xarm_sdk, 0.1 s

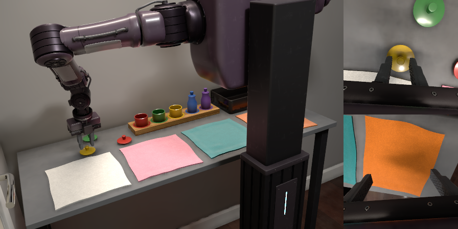R 260 -341 155, 1 5 -100, 22 -97 -5, 110. L 418 435 40, 21 2 -98, 9 -100 0, 32. Base. Camera -757 625 646, 83 -39 -41, -45 -89 -7
right.set_servo_cartesian([259.6, -340.8, 154.5, -177.3, -0.9, 12.8])
right.set_gripper_position(850)
left.set_servo_cartesian([418.3, 435.3, 39.7, 180.0, -11.9, 5.2])
left.set_gripper_position(245)
base.move(0.0, 0.0, 0.0)

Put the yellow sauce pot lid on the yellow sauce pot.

right.set_servo_cartesian([259.5, -340.7, 154.5, -177.3, -0.9, 12.7])
left.set_servo_cartesian([419.2, 435.0, 32.4, 180.0, -11.9, 5.2])
base.move(0.1, 0.0, 0.0)
